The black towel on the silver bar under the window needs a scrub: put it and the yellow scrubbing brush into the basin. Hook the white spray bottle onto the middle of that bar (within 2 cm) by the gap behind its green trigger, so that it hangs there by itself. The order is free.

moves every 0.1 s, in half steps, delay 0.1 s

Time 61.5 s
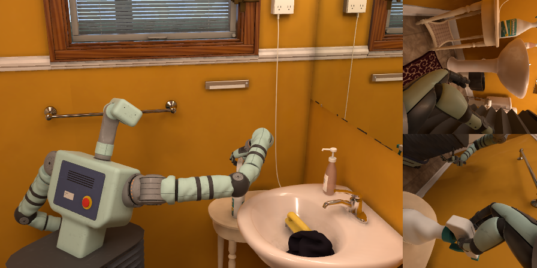C520 R542697706509585551402500518018t513524604i514554605m503554605e530680621 L414770674555459427424439478080t513510603i518411604m503410605e309743678

Ri503474488
hold
Rt503533484i501474488
R497490497 L498492499
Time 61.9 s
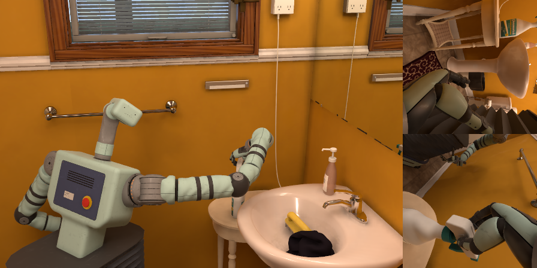C520 R542697706509585552402500518018t514524604i517554605m504554605e530679621 L414770674554459427424439478080t513510603i518411604m503410605e309742678

R497474497503500499500e495494509 L500480500503500499500e504486501
R495454496e487480512 L500466500e504470500
R492438493e482462515 L496452499e505458498
R492430493e480454520 L496444499501500498500e503454499
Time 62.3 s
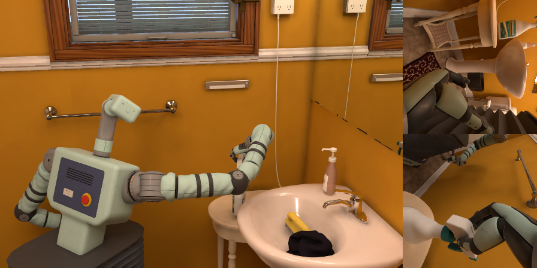C520 R542691706509585552402500518018t514523604i517554605m504554605e529677621 L414765674554460426424440477080t513510603i518411604m503410605e309739678

R495436496501500498500e480452520 L498448499e504456500
R496448499e480452518 L498454499e505458498
R498456499e481454517 L498458499e505460498
R498456499e481454517 L498460499e506460496
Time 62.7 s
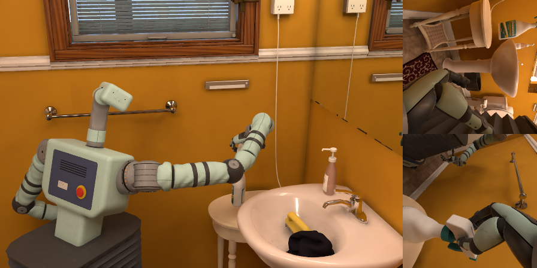C520 R542679706510584553402500517018t514523604i517554605m504554605e525667624 L414754674554460426423440477080t513510603i518411604m503410605e309729677

R496458499e479456516 L498462499e508462496
R494456498e479454518 L496462499e508460496
R494456498e478452520 L496458499e506460496
R496458499500500500500e477450523 L497460497499500502500e507460494
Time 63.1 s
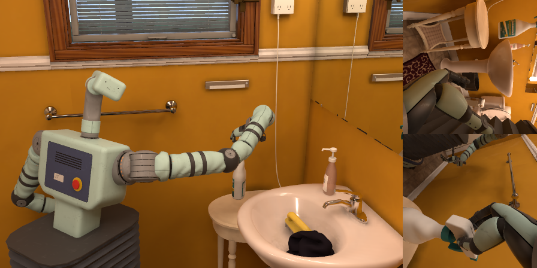C520 R542671706509584553402500517018t514523604i517554605m504554605e521657626 L414746674554459426423440477080t513510603i518411604m503410605e310720675

R498466499e475452523 L497468497e511462493
R498478499498500499500e477464521 L498480499e514472492
R496492499e486486516 L498494499
hold
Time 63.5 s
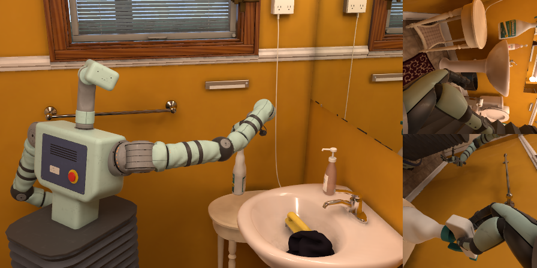C520 R542666706509585552401500517018t514523604i517554605m504554605e516648630 L414740674554460426424439477080t513510603i518411604m503410605e311712673

R498492499500502500500
L498494499500500500500
hold
E503500
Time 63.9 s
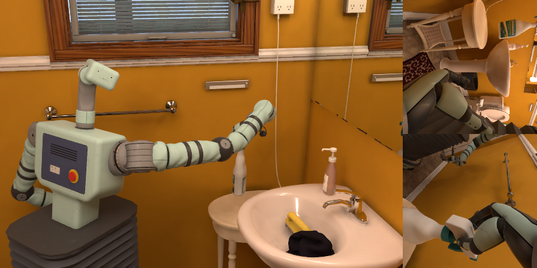C520 R542667707509585552402500518018t514523604i517554605m504554605e516648631 L414741674555460427424439477080t513510603i518411604m503410605e312712673

E521501
E551503
E585506
E614508
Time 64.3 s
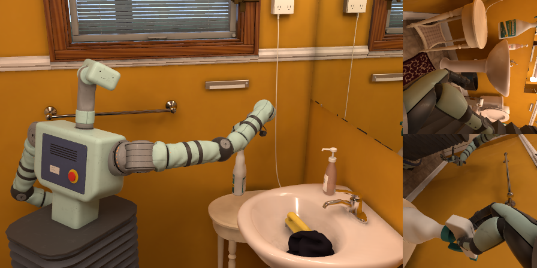C520 R542667706509585552402500518018t514523604i517554605m504554605e516648630 L414740674555460427424439477080t513510603i518411604m503410605e311712673

E632510
E636510
Ri499475489 E625509
E600507
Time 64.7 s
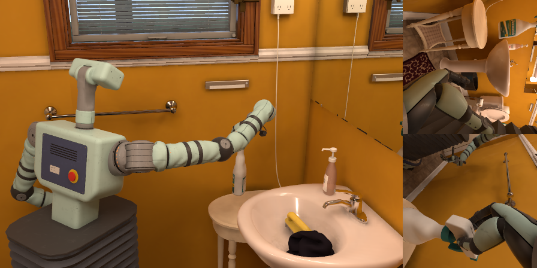C520 R542667706509585552402500518018t514523604i517554605m504554605e516648630 L414740674554460427424439477080t513510603i518411604m503410605e311712673

E565505
hold
hold
hold
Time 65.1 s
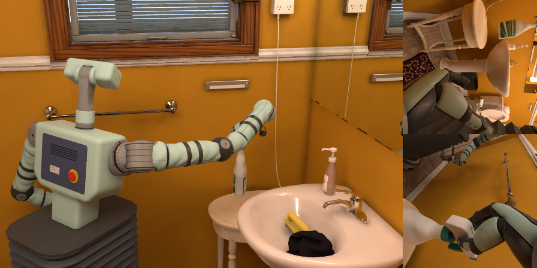C520 R542667706509585552402500518018t514523604i518553606m504554605e516648630 L414740674554460427424439477080t513510603i518411604m503410605e311711673

hold
hold
hold
R483484496500498500500
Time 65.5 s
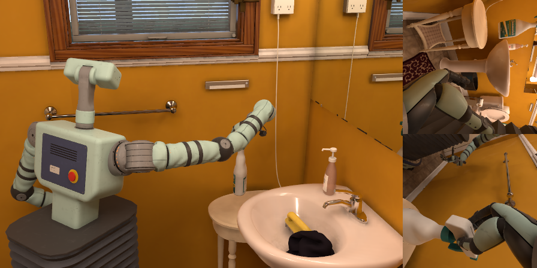C520 R542667706509585552402500518018t514523604i518553606m504554605e516648630 L414740674554460427424439477080t513510603i518411604m503410605e311711673

R466478496500496500500
R450470498500496500500
R435462497500494500500
R419452497502492500500
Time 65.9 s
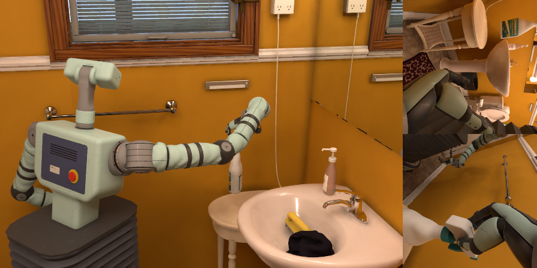C520 R535664707508585552401500515018t514523604i518553606m504554605e516650628 L414740674554460427424439477080t513510603i518411604m503410605e311711673

R407446498500490500500
R401444500500488502500
R399444500500488502500
R399444500500488502500
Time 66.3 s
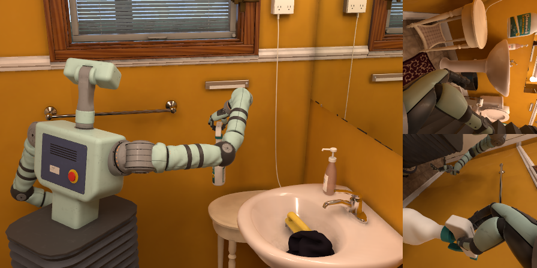C520 R515654707505585552400501508018t514523604i518553606m504554605e517651625 L414740674554460427424439477080t513510603i518411604m503410605e311711673

R401444500500488502500
R399444500500490502500
R399444498500490500500
R399442498500488500500
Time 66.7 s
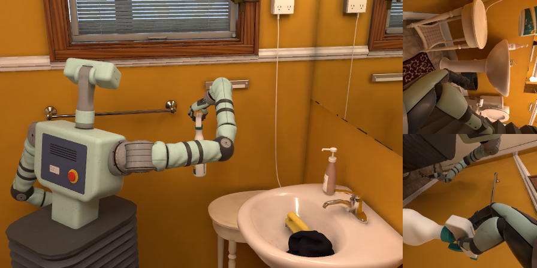C520 R494643708501585552400500501018t514523604i518553606m504554605e517647628 L414740674554459427424439477080t513510603i518411604m503410605e311712673

R399442500500488502500
R399444500500488502500
R401446498500490502500
R398452494500490502500
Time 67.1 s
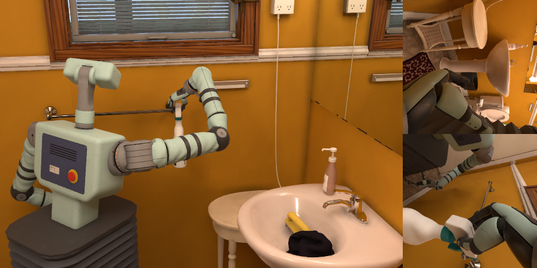C520 R472633709496585552400500492018t514523604i518553606m504554605e513641636 L414740674554459427424439477080t513510603i518411604m503410605e311712673

R395458493502488500500
R395466491502490500500
R392472490500492502500
R391478486500494502500
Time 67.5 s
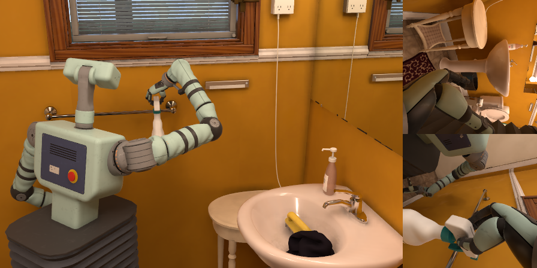C520 R449626708493585552401501485018t514523604i518553606m504554605e507634645 L414740674554459427424439477080t513510603i518411604m503410605e311712673

R393486483500494502500
R395490483502494501500
R399492484502494500500
R410492487e454494538
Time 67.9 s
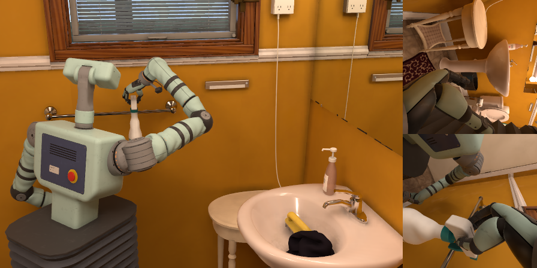C520 R426625705490585551402500481018t514523604i518553606m504554605e498630654 L414740674554459427424439477080t513510603i518411604m503410605e312712673

R424494492500496502500e457498533
R439492503
R451492510
R462494512
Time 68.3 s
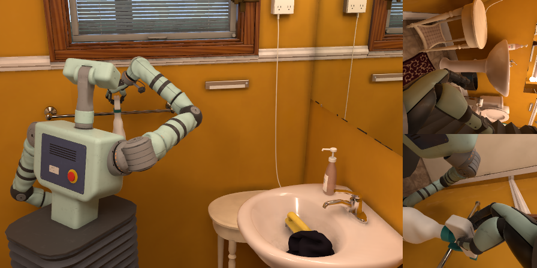C520 R410625706489586551402500479018t514523604i518553606m504554605e489628661 L414740674554459427424439477080t513510603i518411604m503410605e311712673

R472492511
R485492506
R496492499
hold
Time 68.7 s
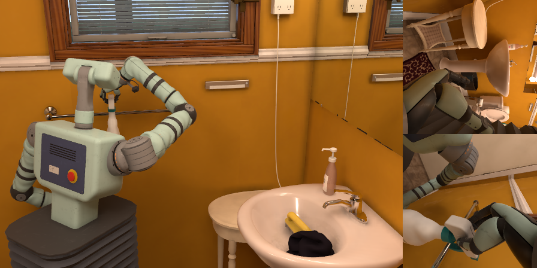C520 R404625709489585551402500479018t514523604i518553606m504554605e483627664 L414740674554459427424439477080t513510603i518411604m503410605e311712673

hold
hold
hold
R502492493 L500498498
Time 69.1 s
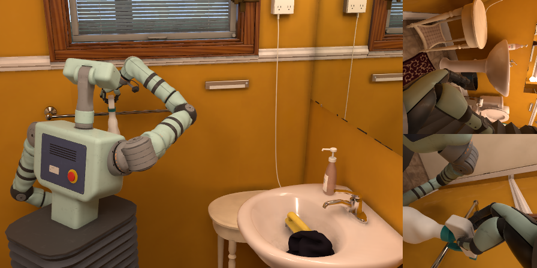C520 R404625708489585551402500479018t514523604i518553606m504554605e483627664 L414740674554459427424439477080t513510603i518411604m503410605e311712673

hold
hold
hold
hold
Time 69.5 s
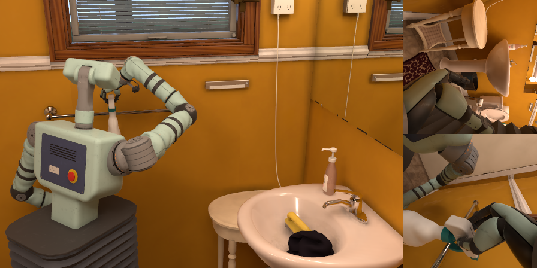C520 R405625708489585551402500479018t514523604i518553606m504554605e483627664 L414740674554459427424439477080t513510603i518411604m503410605e312712673

R499496504
R498498515
R497500521
R496502524
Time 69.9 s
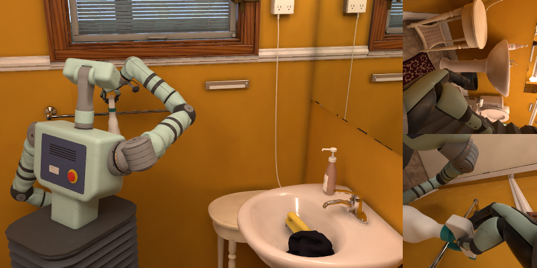C520 R404625710489585551402500479018t514523604i518553606m504554605e482627665 L414740674554459427424439477080t513510603i518411604m503410605e312712673

R496504524500500502500
R497506521
R499510513
R499514504
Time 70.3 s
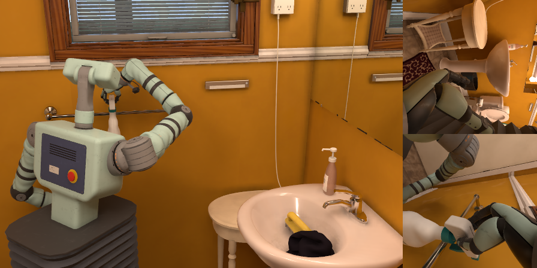C520 R403628717488585551402499478018t514523604i518553606m504554605e479629667 L414740674554459427424439477080t513510603i518411604m503410605e312712673

R500516498
R501516496
R501516496
R501516496502500501500
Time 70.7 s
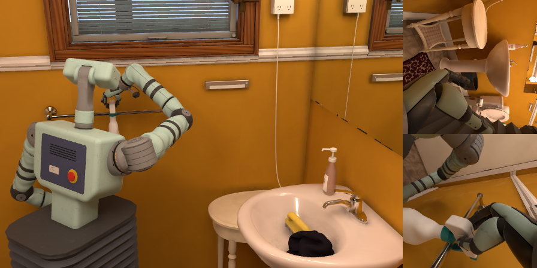C520 R403633718488585551402499479018t514523604i518553606m504554605e479633667 L414740674554459427424439477080t513510603i518411604m503410605e312712673

R500512494507500502500
R500510494511500501500
R502510493513500501500
R502510491513500503500
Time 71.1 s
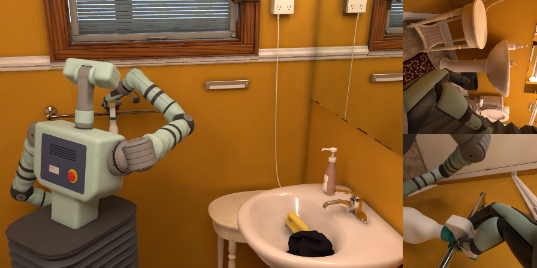C520 R403638718487582555402499479018t514523604i518553606m504554605e481638667 L414740674554459427424439477080t513510603i518411604m503410605e311712673

R502510491513500503500
R500508492513500503500
R501504494
hold
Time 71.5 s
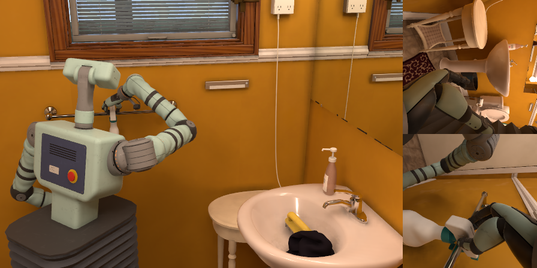C520 R403640718486576563402499479018t513523604i518553606m504554605e483644665 L414740674554459427424439477080t513510603i518411604m503410605e311712673

hold
R501494496500500500500
hold
hold
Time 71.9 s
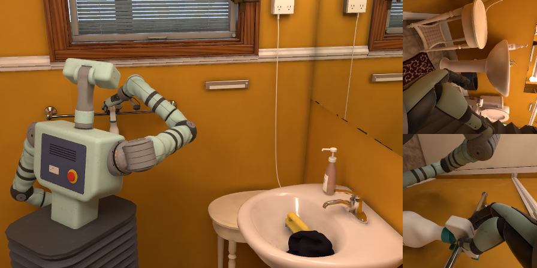C520 R403640718486576563402499479018t513523604i518553606m504554605e483644665 L414740674554459427424439477080t513510603i518411604m503410605e312712673

hold
R501500496t504530487i499479491m499489495
Rt501513496i500491497m499496498
Rt500499500i499500500m501500500
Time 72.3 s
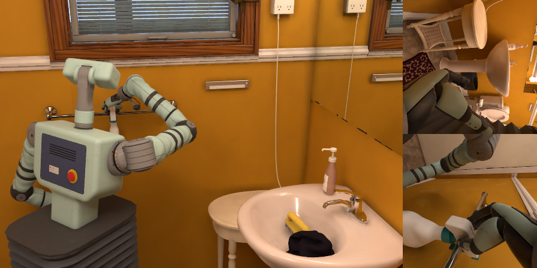C520 R403640718486576563402499479018t513523604i523552606m504554605e483645665 L414740674554459427424439477080t513510603i518411604m503410605e312712673

R501498496i496502500m501502500
Rt501499500i499502500m501502500
Rt501499500i499502500m500502500
Rt501497500i499505500m500504500
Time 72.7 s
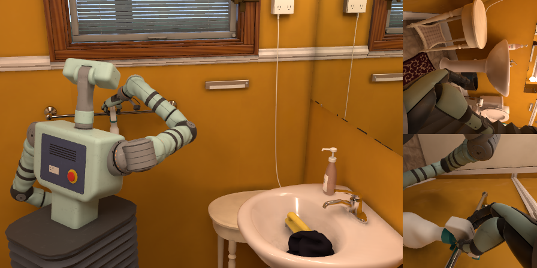C520 R403641718486576563402499479023t512520604i520555606m505556605e483645665 L414740674554459427424439477080t513510603i518411604m503410605e312712673

Rt500491499i498510499m500510500
Rt500488500i499514499m499514500
Rt500485500i499516500m499517500
Rt500490500m499510500
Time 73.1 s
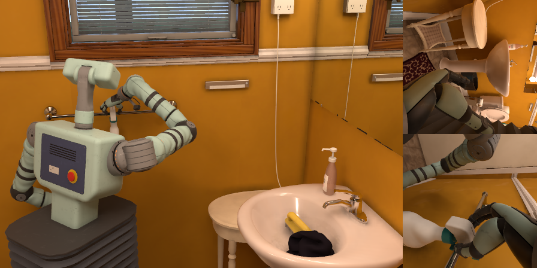C520 R403641718485576563402499479039t513513604i518565605m504565605e483645665 L414740674554459427424439477080t513510603i518411604m503410605e312712673

Rt500494500
Rm500501500
hold
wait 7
R501488489
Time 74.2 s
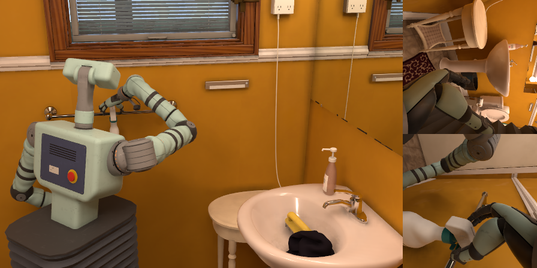C520 R403641718486576563402499479060t513503604i518576606m504575605e483645665 L414740674554459427424439477080t513510603i518411604m503410605e312712673

R505476478
R507468469
R508462467
R519462469
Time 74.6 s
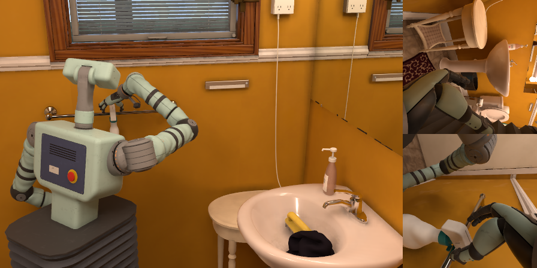C520 R404637714486576563402499479060t513503604i518576606m504575605e485642664 L414740674554459427424439477080t513510603i518411604m503410605e312712673

R532468471500502500500
R557478480500508500500
R582488488500512500500
R595494491500514500500
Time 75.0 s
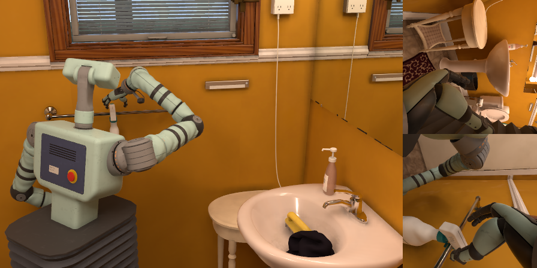C520 R411630709487576564402499482060t513503604i518576606m504575605e492637660 L414740674554459427424439477080t513510603i518411604m503410605e312712673

R599494492500514498500
R599494492500514498500
R595494493500514500500e544514452
R579494493500512500500e532514461
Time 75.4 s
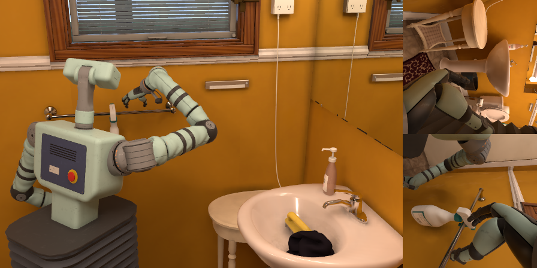C520 R433630708494576565400499492060t513503604i518576606m504575605e504639649 L414740674554459427424439477080t513510603i518411604m503410605e312712673

R556496494498510499500
R530496497
R510496498500502500500
hold
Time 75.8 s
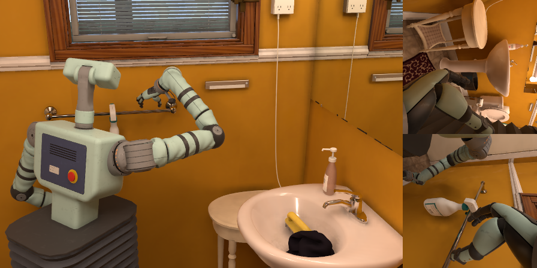C520 R446629707499576565400499499060t513503604i518576606m504575605e509640642 L414740674554459427424439477080t513510603i518411604m503410605e312712673

R498498499
hold
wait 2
R498498500
hold
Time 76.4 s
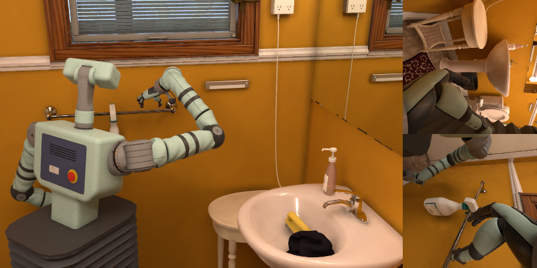C520 R446629707499576565400499499060t513503604i518576606m504575605e509641642 L414740674554459427424439477080t513510603i518411604m503410605e312712673

hold
hold
hold
hold
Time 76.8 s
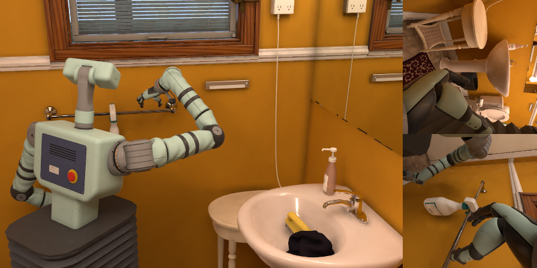C520 R446629707499576565400499499060t513503604i518576606m504575605e509641642 L414740674554459427424439477080t513510603i518411604m503410605e312712673

hold
hold
hold
hold
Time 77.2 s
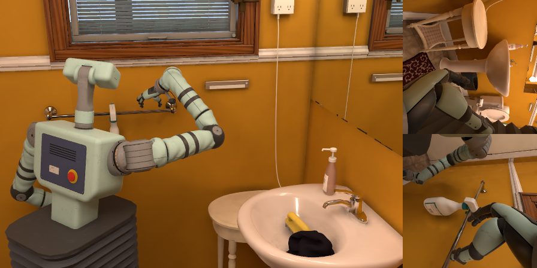C520 R446629707499576565400499499060t513503604i518576606m504575605e509641642 L414740674554459427424439477080t513510603i518411604m503410605e312712673

done
